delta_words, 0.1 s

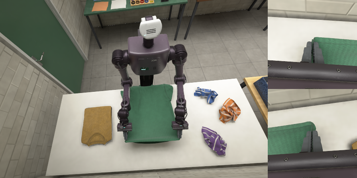R -154 1051 103, 1 67 -74, -100 0 -1, 2. L 260 1051 110, 1 67 -74, -100 0 -2, 4. Base. Camera 2014, -8 89 45, 100 9 0

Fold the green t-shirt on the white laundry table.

R right 1 down 24 near 17 tipaway 4 ccw 1 close 2 L right 1 down 23 near 14 tipaway 4 close 2 B500500500
